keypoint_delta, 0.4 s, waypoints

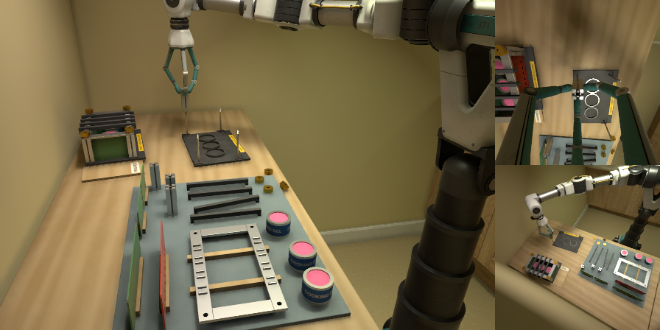R -215 342 1267, 0 100 0, 98 0 -22, 22, tips 0 -17 199, 17 9 199, -14 8 199. Base. Camera 521, 0 44 90, 100 -1 0

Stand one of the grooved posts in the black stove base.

R500509498514501498486501504t501510497i488488495m506495498
